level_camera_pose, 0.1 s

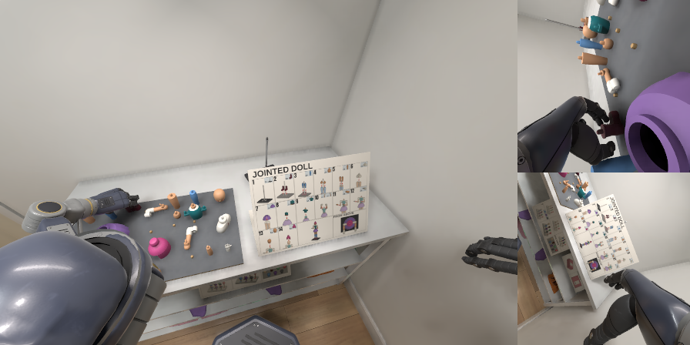R 456 355 91, 27 94 22, -62 0 78, 96, tips 15 -12 123, 21 106 124, 4 106 125, -13 107 122, -28 104 102. L -533 563 420, -34 77 55, -85 0 -53, 35, tips 15 -22 124, 23 -71 125, 7 -72 125, -10 -40 66, -22 -39 60. Base. Camera 608, 0 68 74, 100 0 0
R614589273527594522438500578096t500500500i500500500m500500500r500500500l500500500 L367641355466577555415500447035t500500500i500500500m500500500r500500500l500500500 B500500500

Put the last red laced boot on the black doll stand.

L367641355466577554415500447034t500498500i500502500m500502500l501500499
